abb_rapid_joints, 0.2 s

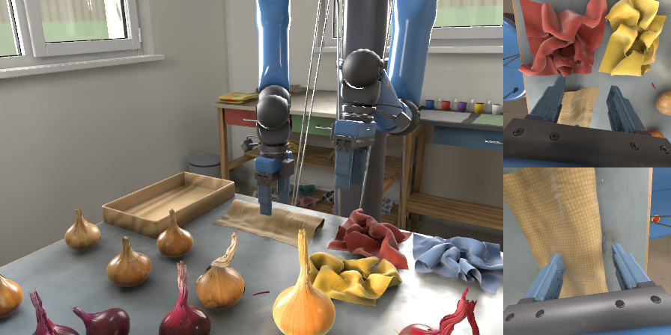R joints -34 17 85 0 -102 -58, 464 40 43, 0 0 -100, -100 -4 0, 68. L joints 3 6 118 1 -114 -93, 479 236 143, 18 0 -98, 98 0 18, 60. Torso joints 656. Base. Camera 1262 589 452, -75 -58 -31, -60 80 -3
T_ROB_R: MoveAbsJ [-33.6,17.2,85.1,0.2,-102.3,-58.5], vmax, fine, tool0;
T_ROB_R: g_MoveTo 68.4;
T_ROB_L: MoveAbsJ [3.2,6.4,118.2,0.6,-114.4,-92.8], vmax, fine, tool0;
T_ROB_L: g_MoveTo 60.3;
Set_torso [655.5];
Set_base [0.0,0.0,0.0];

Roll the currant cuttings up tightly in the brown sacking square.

T_ROB_R: MoveAbsJ [-33.5,17.2,83.9,0.3,-101.0,-58.2], vmax, fine, tool0;
